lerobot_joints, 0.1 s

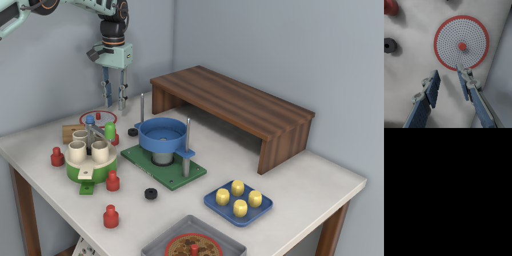R joints -25 67 7 46 -7 67 3, 632 311 55, -1 0 -100, -45 89 0, 35. Torso joints 328. Base. Camera -9 -680 607, 62 63 -48, 73 -68 6
{"j1.pos": -24.8, "j2.pos": 67.2, "j3.pos": 6.6, "j4.pos": 46.0, "j5.pos": -6.7, "j6.pos": 67.5, "j7.pos": 3.1, "grip.pos": 25, "t1.pos": 327.9, "forward.pos": 0.0, "left.pos": 0.0, "turn_left.pos": 0.0}

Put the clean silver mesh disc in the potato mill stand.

{"j1.pos": -24.4, "j2.pos": 65.1, "j3.pos": 8.0, "j4.pos": 50.4, "j5.pos": -7.9, "j6.pos": 64.9, "j7.pos": -3.2, "grip.pos": 25, "t1.pos": 328.0, "forward.pos": 0.0, "left.pos": -0.2, "turn_left.pos": 0.0}
